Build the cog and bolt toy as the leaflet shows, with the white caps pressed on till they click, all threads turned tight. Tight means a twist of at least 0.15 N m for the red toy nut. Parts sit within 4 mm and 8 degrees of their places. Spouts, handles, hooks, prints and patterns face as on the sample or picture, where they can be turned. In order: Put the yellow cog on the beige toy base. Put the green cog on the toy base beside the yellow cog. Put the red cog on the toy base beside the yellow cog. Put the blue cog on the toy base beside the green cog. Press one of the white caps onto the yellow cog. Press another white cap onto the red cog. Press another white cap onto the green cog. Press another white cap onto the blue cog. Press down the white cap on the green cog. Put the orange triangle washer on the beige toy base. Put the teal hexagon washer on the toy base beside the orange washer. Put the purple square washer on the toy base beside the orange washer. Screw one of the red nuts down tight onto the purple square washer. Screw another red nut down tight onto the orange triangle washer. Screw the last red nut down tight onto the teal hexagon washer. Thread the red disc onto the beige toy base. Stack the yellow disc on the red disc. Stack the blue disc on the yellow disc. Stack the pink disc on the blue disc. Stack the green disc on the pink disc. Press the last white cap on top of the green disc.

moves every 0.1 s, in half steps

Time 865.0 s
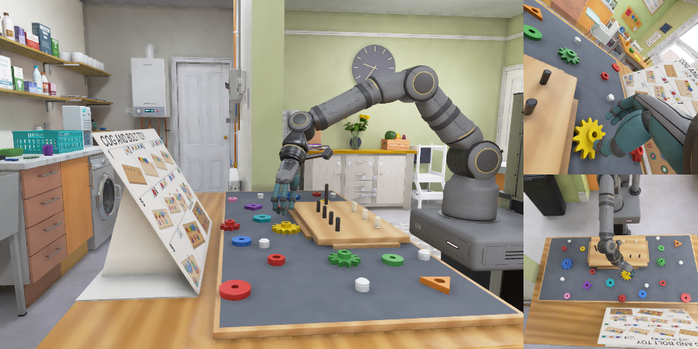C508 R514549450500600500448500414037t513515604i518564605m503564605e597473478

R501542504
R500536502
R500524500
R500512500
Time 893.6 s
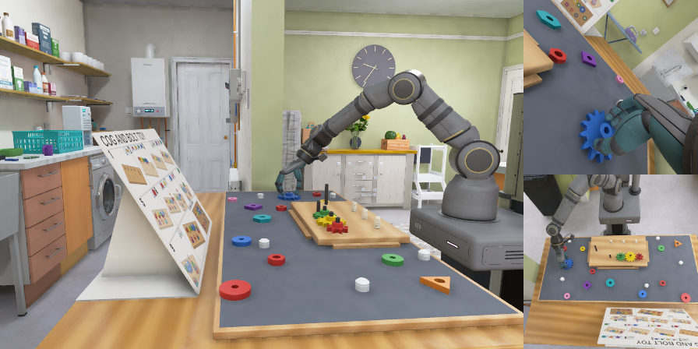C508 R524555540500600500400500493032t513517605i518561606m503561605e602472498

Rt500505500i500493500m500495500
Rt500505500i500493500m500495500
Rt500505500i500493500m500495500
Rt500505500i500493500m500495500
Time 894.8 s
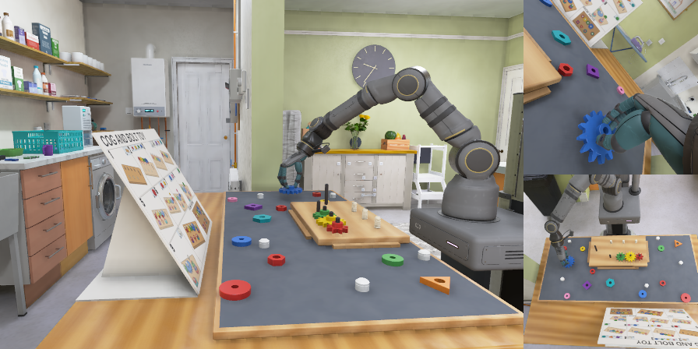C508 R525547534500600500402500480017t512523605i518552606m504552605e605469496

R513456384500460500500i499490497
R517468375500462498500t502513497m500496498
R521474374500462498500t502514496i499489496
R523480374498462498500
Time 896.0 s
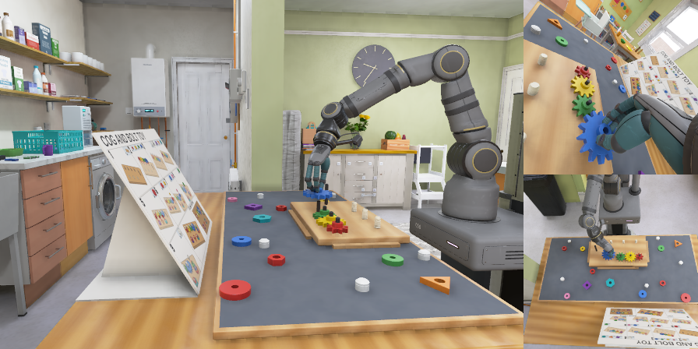C508 R537540476500600500437500422016t512523605i518552606m503551605e620459484

R502502498
hold
hold
R498500500
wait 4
R500502500498502498500t503514497
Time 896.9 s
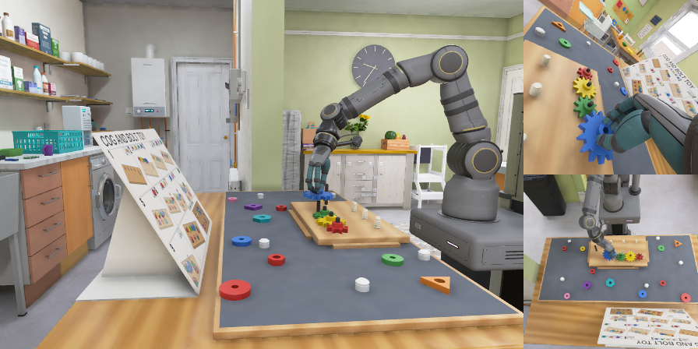C508 R537540475500600500439500421016t512523605i518552606m503551605e620459484

R500502500497506497500
R500504500495510495500
R500506500495510495500
R500512500495508497500
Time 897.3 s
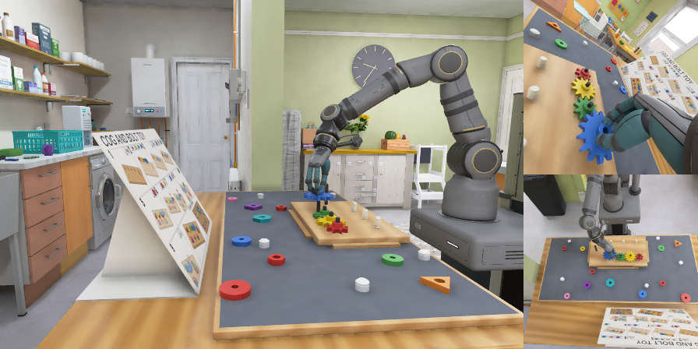C508 R537541475502600497435499424016t513522605i518552606m503551605e619459484

R500518502
R500528502
R500534500
R498536500
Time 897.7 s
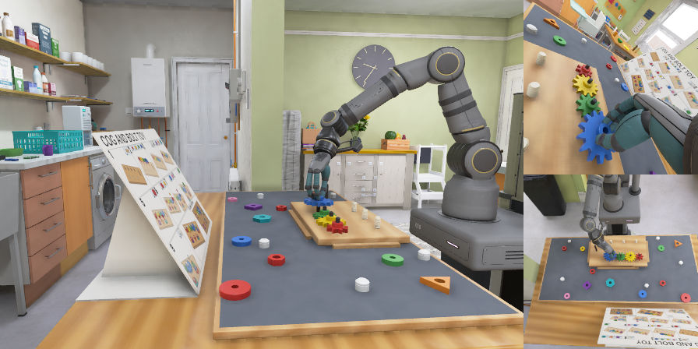C508 R538546475503600496434499425016t513522605i518552606m503551605e617460484

R498532500
R500522500
R500512500
hold
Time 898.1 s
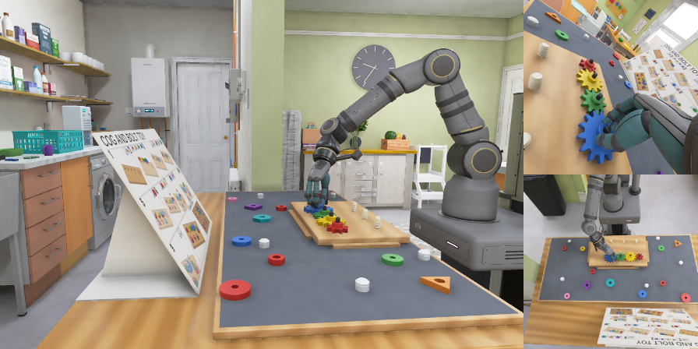C508 R538550475503600496434499425016t513522605i518552606m503551605e615461484

hold
hold
Rt501507499i499494499m500499500
R500498502t501500500i500499500m500499500
Rt500499500i500501500m500501500
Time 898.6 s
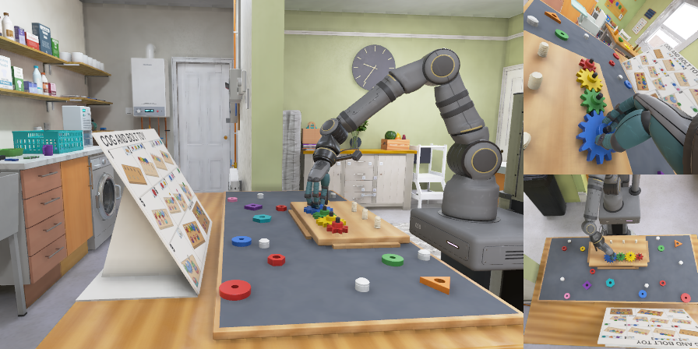C508 R537550475503600496434499425018t513522605i518552606m503551605e615461484

Rt500499500i500502500m500502500
Rt500498500m500503500
R498496500t500497500i500503500m500503500
R498480500t500493499i500509499m500508500
R495462495t500492499i500511499m500511500
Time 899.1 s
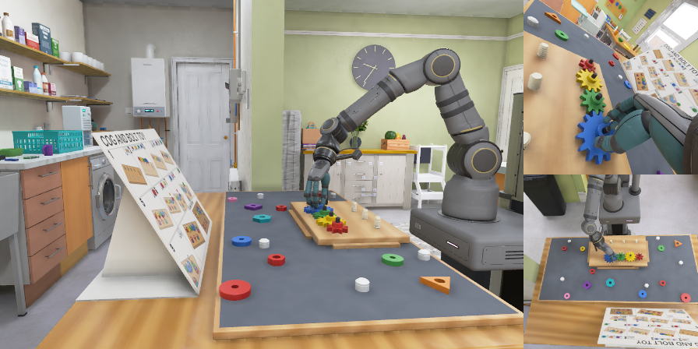C508 R537549475503600496434499425026t513518605i518557606m503556605e616461484

R482454473t500495499
R463456445
R445468420m501502500
R434480408502500502500
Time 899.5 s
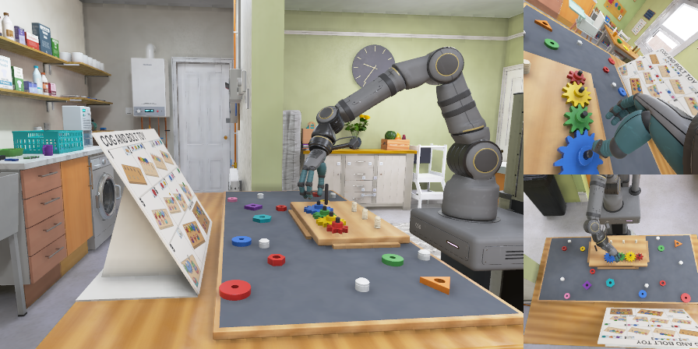C508 R532542467503600496434499425040t513513604i518565605m503565605e615461482

R430490401
R428494399e450530460
R430498399500500502500
R430502399
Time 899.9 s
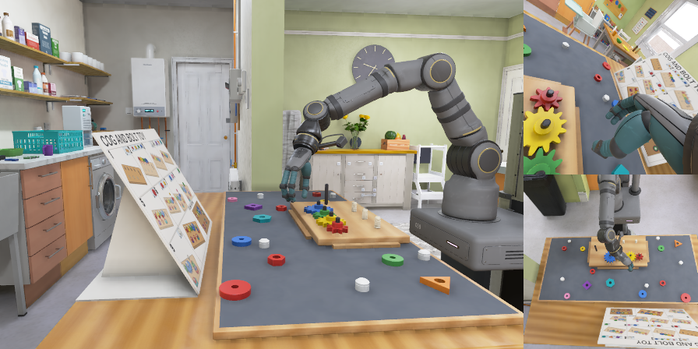C508 R519540449502600498434500425040t513513604i518566605m504565605e606466475

R430508399503500503500
R430514401
R434524408
R440530417500498502500
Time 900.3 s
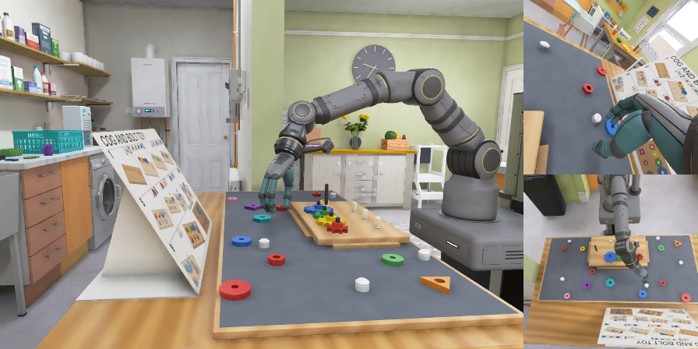C508 R507543431502600499434501425040t513513604i518566605m504565605e596477467

R456532442501498504500
R474530465
R489520486
R495512495
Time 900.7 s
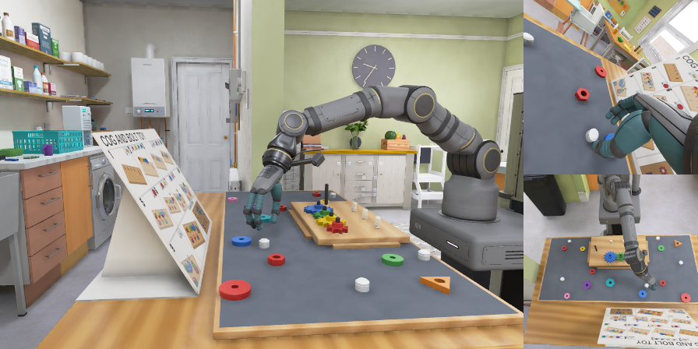C508 R501548422500600500435500424040t513513604i518566605m504565605e590486463

hold
hold
hold
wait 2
R501498504
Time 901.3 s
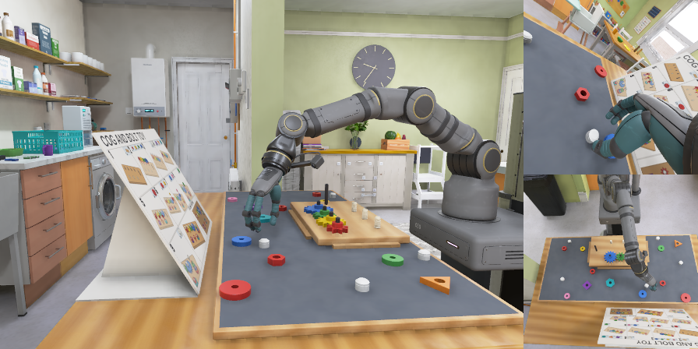C508 R500549422500600500435500424040t513513604i518566605m504565605e590486463

hold
hold
hold
R501516504t499503500i500497500m500498500
R501534504t500504500i500498500m500499500
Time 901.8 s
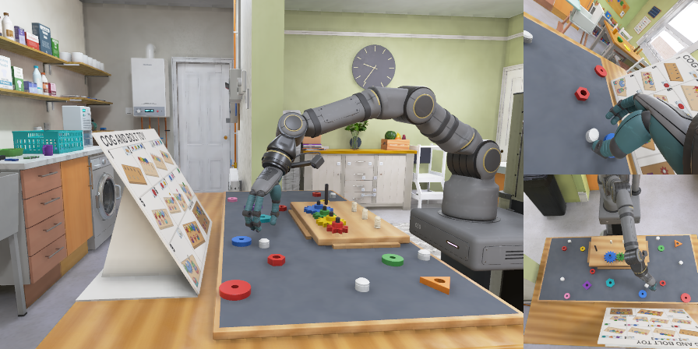C508 R500549422500600500435500424039t513513604i518565605m504565605e590486463

R501542504t500508499i500495499m500498499
R500536502t500501500i500499500m499500500
R500522502t500504500i500497500m500498500
R500512502t500498501i500501501m500499501
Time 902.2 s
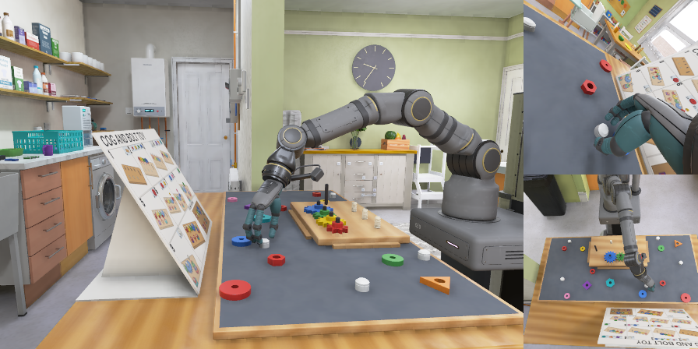C508 R500556422500600500435500424032t513518604i518562605m503563605e589488463

hold
R500502502i500501500
hold
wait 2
Rt500504500i500497500m500497500
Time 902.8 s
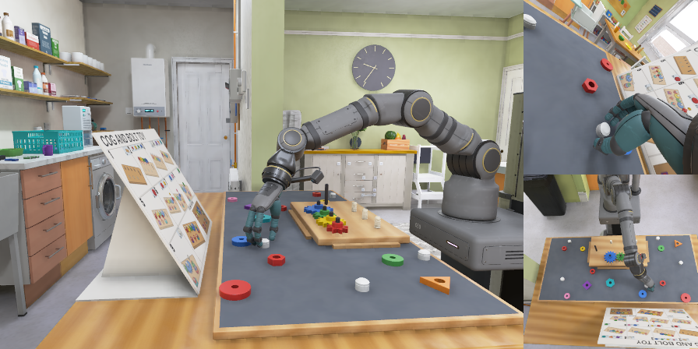C508 R500557423500600500435500424033t513517605i518562605m503562606e588488463

R500500500t500506500i500495500m500494500
Ri500495500
Rt500505500i500495500m500494500
Rt500505500i500495500m500494500
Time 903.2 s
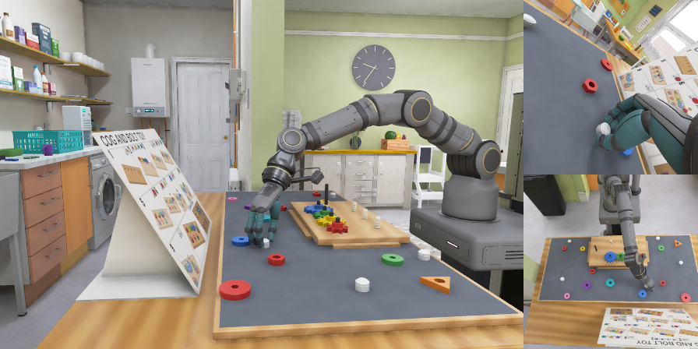C508 R500557422500600500435500424020t513523605i518556605m504555606e588488463

Rt500505500i500495500m500494500
Rt500505500i500494500m500494500
Rt500502499i500498499m500499499
Rt500507498i499497499m500498499
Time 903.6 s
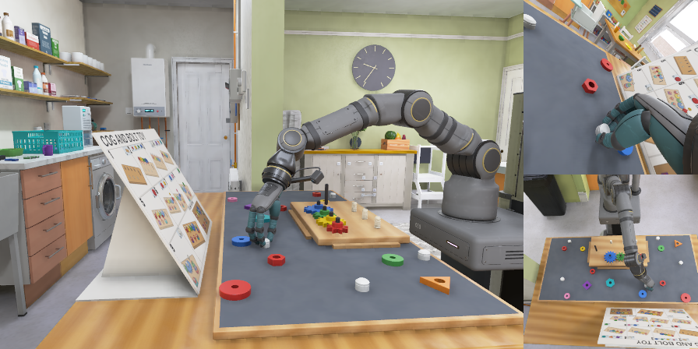C508 R500557422500600500435500424016t513524605i518553606m503552606e588488463

R500496502t500512496i499495498m500497498
R503478503t501514496i499493498m500496498
R510454506500498500500
R533434519500494500500i500492498m500495498
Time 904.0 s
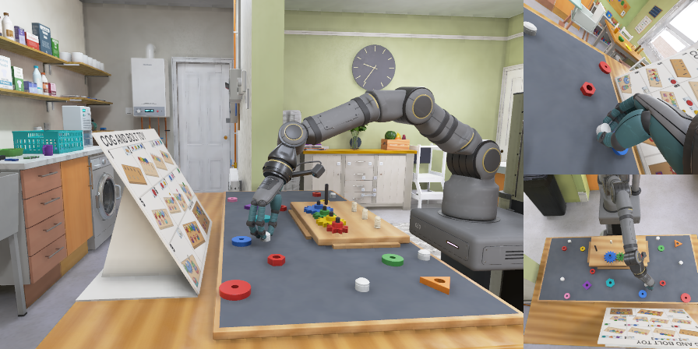C508 R502550423500600500436500423014t513526604i518553605m503553606e591484464

R557424536500492500500t500508498i500494498
R583432551500490500500
R598448560500488500500t500509497e582412535
R607468564502488498500t501511497i500493498
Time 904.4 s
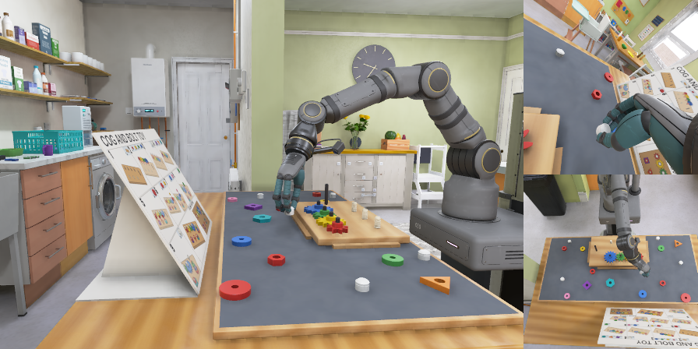C508 R516541432499600500440499420014t513525605i518553605m503552605e601471469

R610480567502488498500t501513496
R607492566500490498500m501495498
R600502561500488498500i499493498
R576512546500490498500
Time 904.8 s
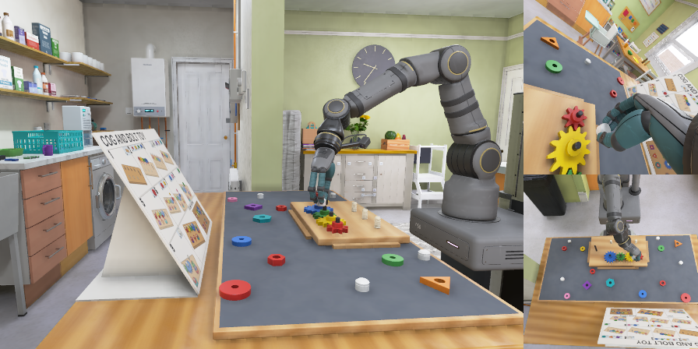C508 R535540443499600500446499416014t513526604i518553605m503552605e616461476

R550516530502492498500
R526514517502494500500
hold
R505502503
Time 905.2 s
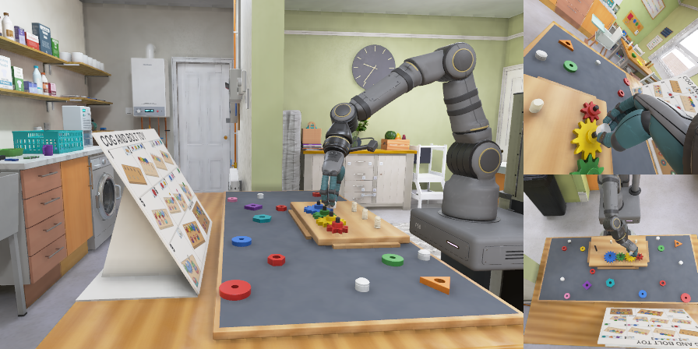C508 R540542446499600500449500414014t513526604i518553605m503552605e620459478

R500500502
hold
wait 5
R498508500
R498518500
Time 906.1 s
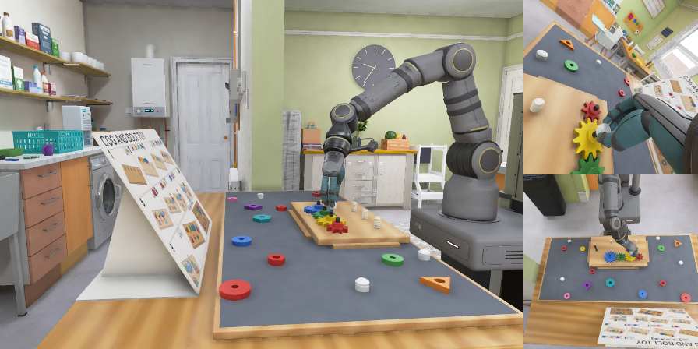C508 R540543446499600500449500414014t513526604i518553605m503552605e620459478

R498524500
R500522502
R500514502
hold
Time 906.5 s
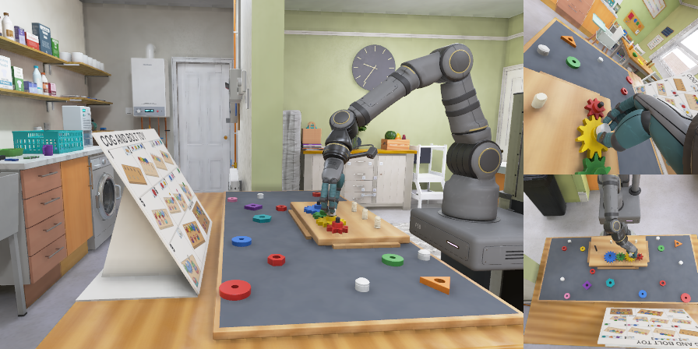C508 R540546446500600500449500414014t513526604i518553605m503552605e618460477

hold
hold
R498502500t501514496i499491497m500494498
R498504500t502521492i499487495m500492496
R498508500t502522492i499486495
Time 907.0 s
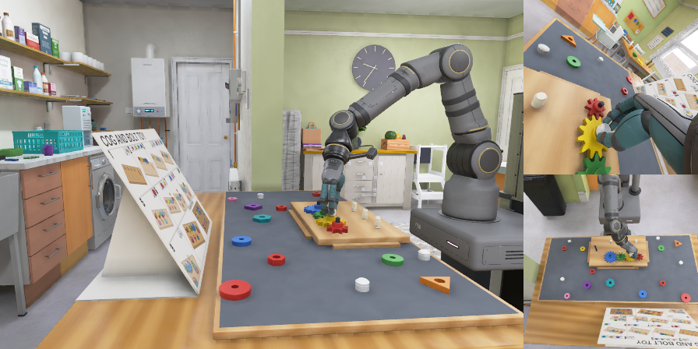C508 R540546446500600500449500414013t513526604i518552605m503552605e618460477

R498514502t501520493i499488496m501493497
R498518502t502522492i499487496
R498522502
R498522502500500498500
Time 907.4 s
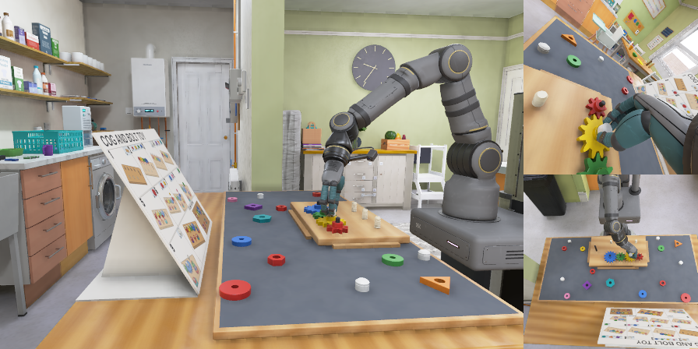C508 R540548446499600500449500414012t513526604i517551605m504551605e617460477

R498516502t501521492
hold
hold
R498506500t500515495i500491497m500495499
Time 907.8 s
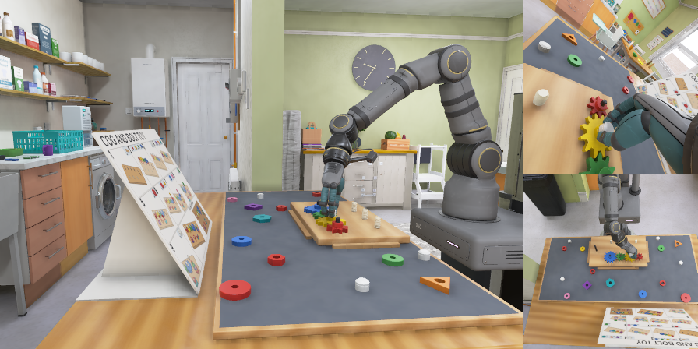C508 R540549446499600500449500414012t514527604i517551605m504551604e617460477

R498500500t499512497i500494498m500497500
R498496500t499509498i500495499m500498500
R498494500t498507498i500497499
Rt498506498i500498499
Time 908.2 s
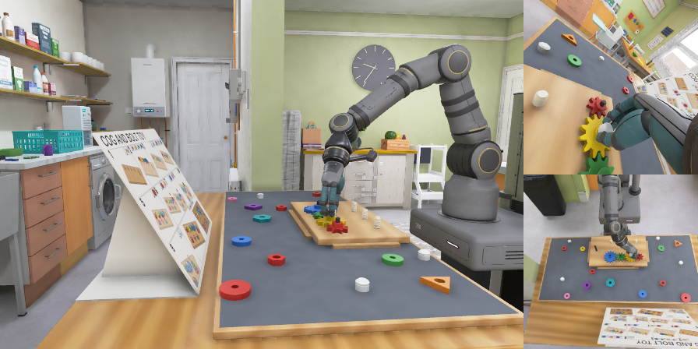C508 R540548446500600500449500414013t514526605i518552605m503551605e617460477

Rt498505498i500498499m500499499
R498496502t498504499i500499500m500499500
hold
Rt498504499
Rt499503499
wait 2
R500496500t500502500i500499500m500499500
Rt500501500i500501500m500501500
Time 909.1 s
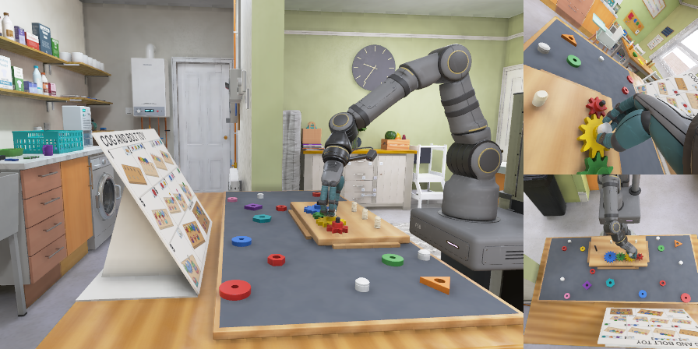C508 R540548446500600500449500414015t513524605i518553606m503552606e617460477

Rt500499500
R500494500t500499500i500502500m500502500
R500478498t500498500i500502500m500502500
R500462490t500497500i500503500m500503500
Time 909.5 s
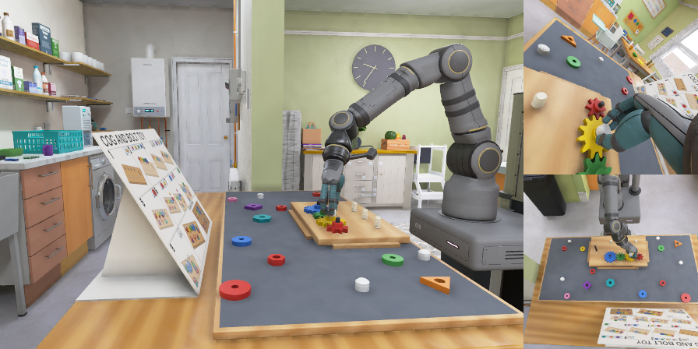C508 R540546446500600500449500414019t513522605i518555606m503554606e618460477

R497458460t500492499i500508499m500509499
R496464421t500494499
R496476390i499505500
R495486376t500499500
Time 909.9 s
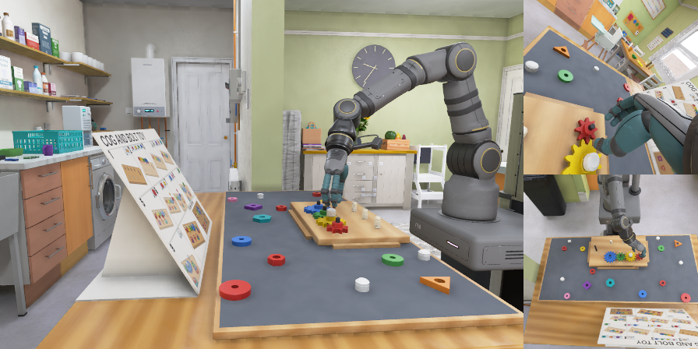C508 R540539434500600500449500414033t513516604i518562605m503562605e619459475

R493494370
R493498370m501500500
R495502370
R495506370
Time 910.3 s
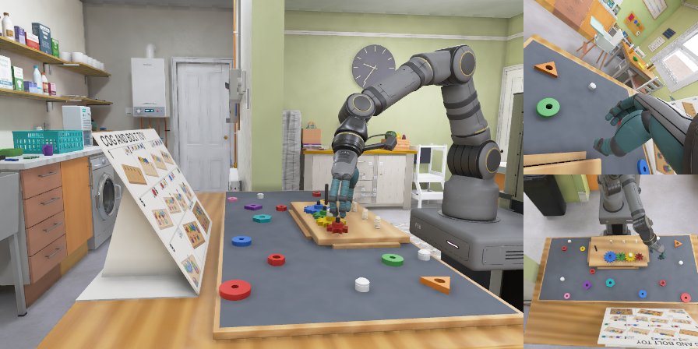C508 R538539410500600500449501414034t512516604i518563606m503563605e614463467

R496512372
R494516372
R495524378
R496532390e479558427
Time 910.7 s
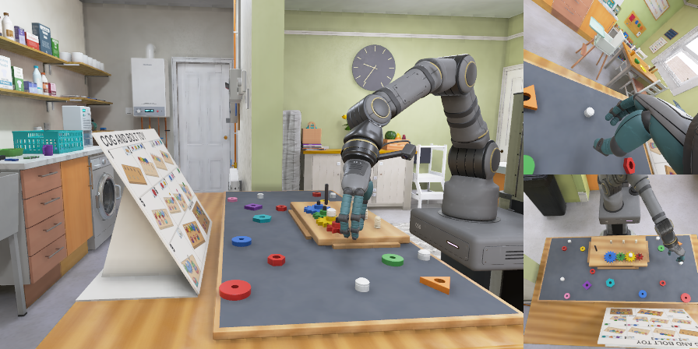C508 R538542387500600501449501414034t512516604i518563606m504563605e609471455

R496536421
R498532453
R498522482
R499510494
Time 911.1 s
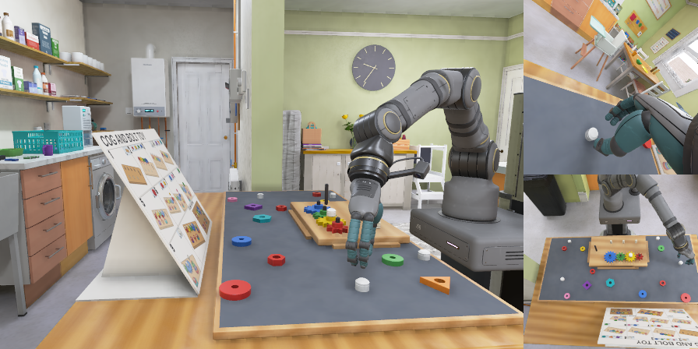C508 R537548375500600500449500414034t512516604i518563606m504563605e606478447

hold
R498500500
R498500502
hold
hold
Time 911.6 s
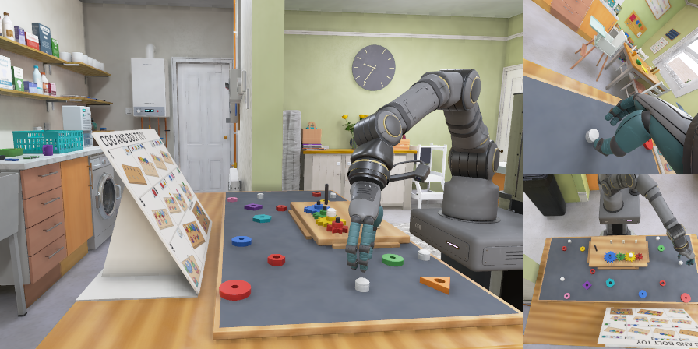C508 R537549375500600500449500414034t512516604i518563606m504563605e606479446

R501516504
R499532506
R499542506
R499536504
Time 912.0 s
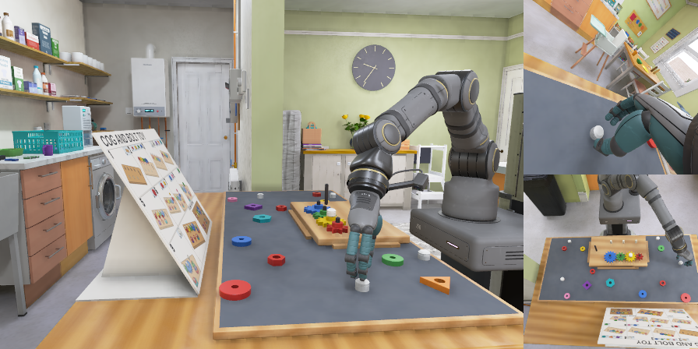C508 R537553375500600500449500414034t512516604i518563606m504563605e605480446

R500524502
R500512502
hold
hold
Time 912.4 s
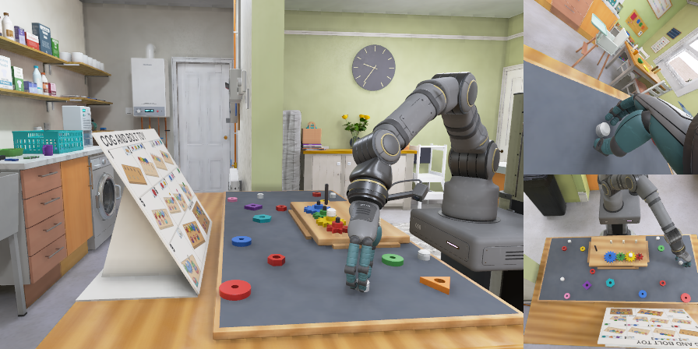C508 R537557375500600500449500414034t512516604i518563606m504563605e604481446

hold
R500500500t500505500i500494500m500496500
R500502498
Rt500505500i500494500m500496500
Rt500504500i500493500m500496500
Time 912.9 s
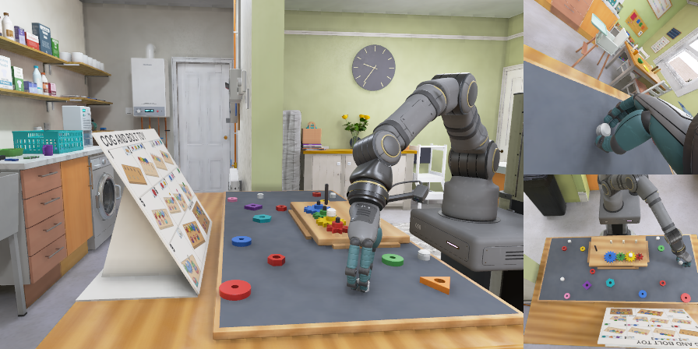C508 R537557375500600500449500414024t513521604i517556606m504559605e604481446

Rt500504500i500494500m500496500
Rt500504500i500493499m500496500
Rt500502500m500496500
Rt500499500i500499499m500496500
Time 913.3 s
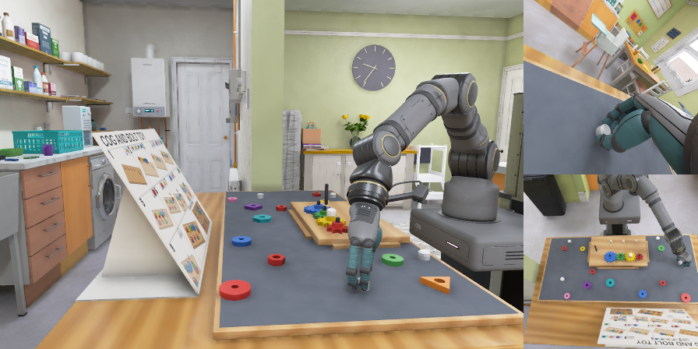C508 R537557375500600500449500414017t512523605i518552606m504554605e604481446

Rm500495500
R500496502m500495500
R499478506m500498500
R501454514t501507499i500498500m500500499
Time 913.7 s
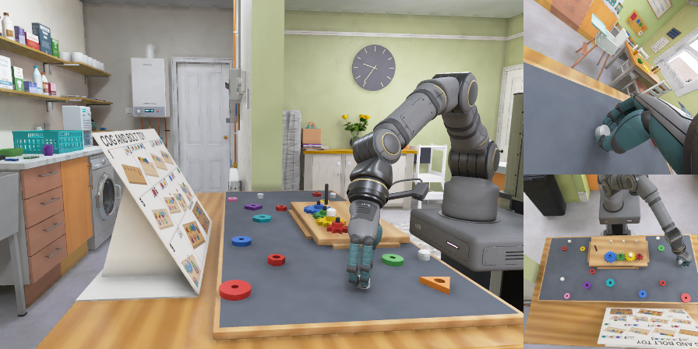C508 R537555375500600500449500414018t513521605i518551605m504550606e604481446

R501434541t501512497i500495499m500499499
R504428571t501514496i500493498m500498498
R506436599m500496498
R508450615t500511497i499492497m500495498
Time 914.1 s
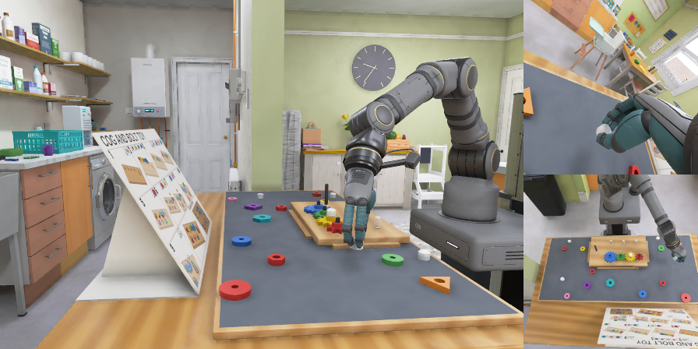C508 R538543388499600500449500414014t513525604i518551605m504552605e608472454

R510466625
R509476629
R509486629
R507492630
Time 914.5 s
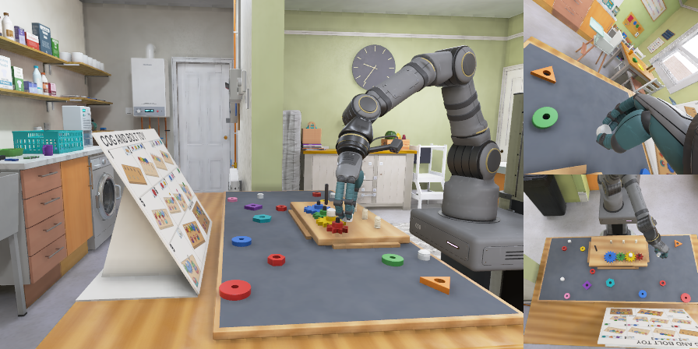C508 R540539414499600500449499414014t513524604i517551605m503551605e616462469

R508502625
R506508616
R503514587
R503516559t500507499i500495499m500497499
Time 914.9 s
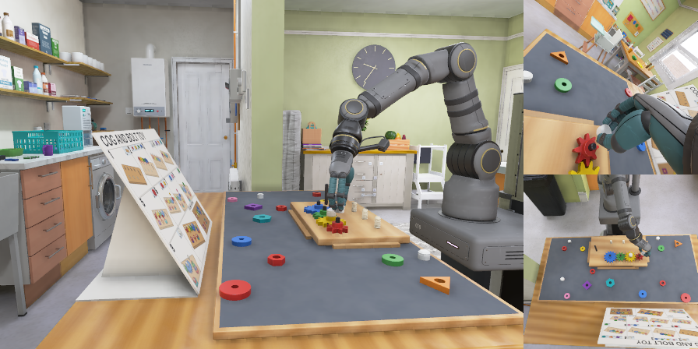C508 R541541430500600500449500414014t512524604i517551605m503551605e619460474

R501514531
R501508514t500508498
R499504506
hold
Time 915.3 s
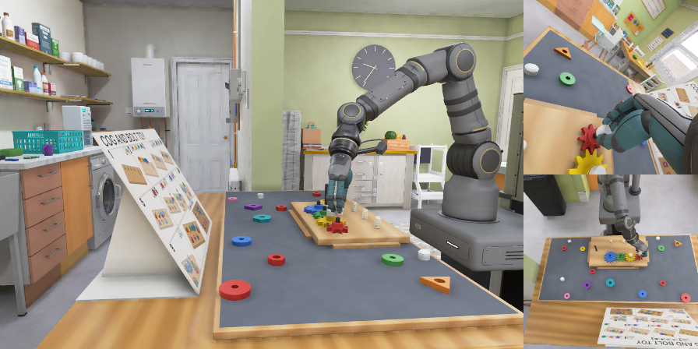C508 R541542433500600500449500414015t512524604i518551605m503551605e619460475

hold
hold
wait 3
R498506500497500497500
R498514502495500495500
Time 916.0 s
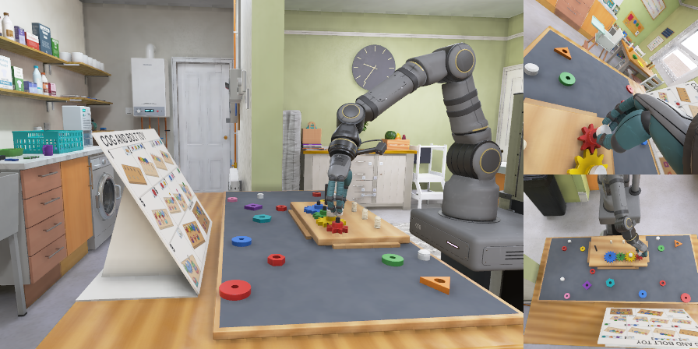C508 R541543433501600499449500414015t512524604i518551605m503551605e619460475

R497520503492500492500
R498520502492500492500
R498514502
hold
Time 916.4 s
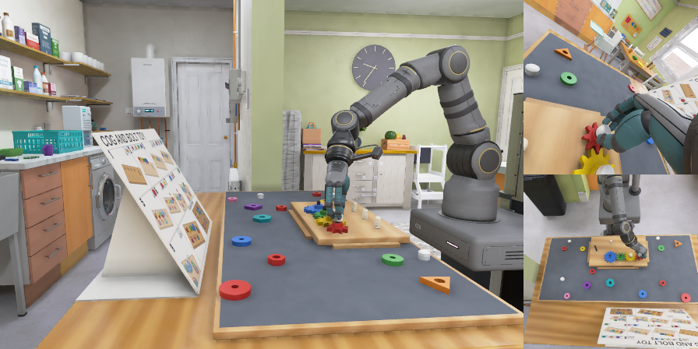C508 R541546433505600495449499414015t512524604i518551605m503551605e615461476

hold
hold
Rt501509498i499493498m500496499
R500502500t501514496i499490496m501494498
R500508500t501515496
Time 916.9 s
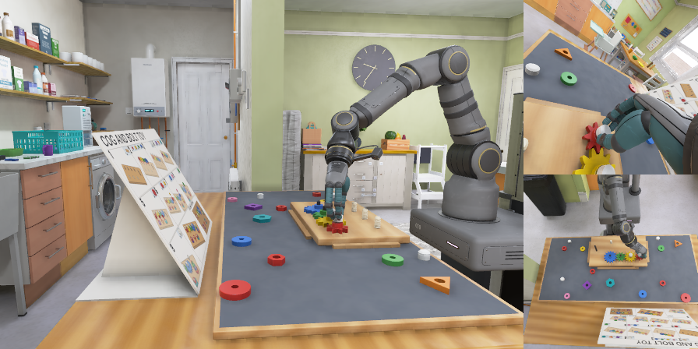C508 R541546433505600495449499414014t512524604i517550605m503551605e615461476

R498514500t501516496i500489496m501494498
R498518502t501517495e492504492
R498520502t502519494i499489496m500493498
R500520502t502522493i499488495m500493497
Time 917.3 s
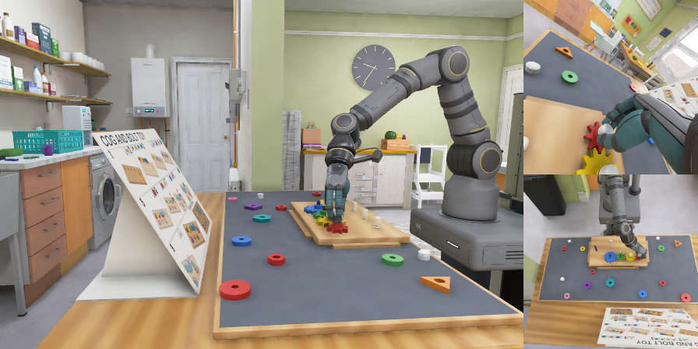C508 R541548433505600495449498414013t512524604i518549605m504550605e615461475

R498516502t503522492i499487495m500493497
hold
hold
R498512500
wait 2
R498506500t503516495i498492496m500495498
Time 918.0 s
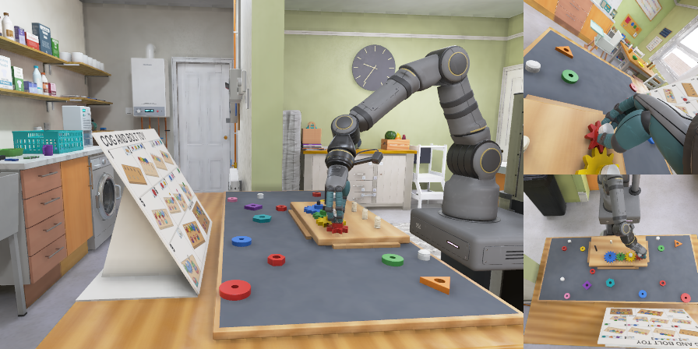C508 R541548433505600495449498414011t512525604i519548604m504550604e614462475

R498500502t502512497i498494498m500497499
R498498502t502509498i498496499m500498500
R498494502t502507499i499497499
Rt502506499i499497499m500498500
